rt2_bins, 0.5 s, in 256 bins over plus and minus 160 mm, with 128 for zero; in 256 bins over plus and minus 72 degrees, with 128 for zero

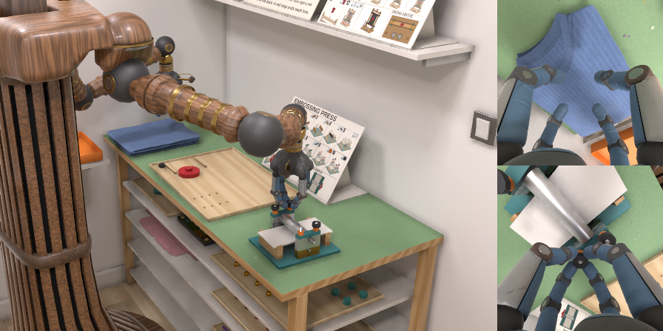R 527 -434 118, 0 0 -100, 12 99 0, 20, tips 0 -19 179, 20 0 179, -1 20 179, -20 0 179. L 665 507 137, 0 0 -100, 0 -100 0, 70, tips 0 45 179, 45 0 179, 0 -45 179, -45 0 179. Base. Camera -706 -1750 1030, 58 71 -40, 78 -62 1

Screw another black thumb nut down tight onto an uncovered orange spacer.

0 128 129 128 128 129 34 248 128 128 128 128 128 128 128 128 128 128 128 128 128 128 128 128 128 128 164 128 128 128 128 128 128 128 128 128 128 128 128 128 128 128
